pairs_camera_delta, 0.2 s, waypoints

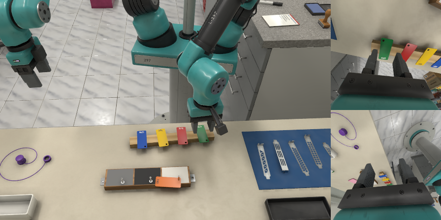R -373 -102 801, 13 70 70, 7 -71 70, 61. L 115 49 842, 1 70 72, -99 11 -10, 40. Camera 703, -1 -70 -72

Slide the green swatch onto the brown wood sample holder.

R: position x=+0 y=+0 z=+0 | L: position x=+2 y=+15 z=+12 rotation rx=+0.0 ry=-0.1 rz=-0.1 grip=-5
